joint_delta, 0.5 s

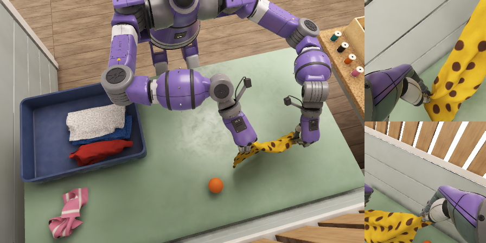R joints 127 19 -87 95 54 -68 79, 601 81 287, 18 24 -95, 97 12 22, 0, tips 12 46 124, 21 49 125, 2 50 127, -12 47 122. L joints 85 58 -49 93 58 -68 25, 604 321 139, 0 0 -100, -100 6 0, 0, tips 13 -39 125, 20 -51 126, 3 -50 125, -13 -47 122. Torso joints 406. Base. Camera 766 -184 1040, -36 10 -93, 25 97 1

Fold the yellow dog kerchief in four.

R477513480538489509522500t507527488i498483492m503490494 L457518497522485537517500t504471487i500519492m501507496r500499500 B500500500
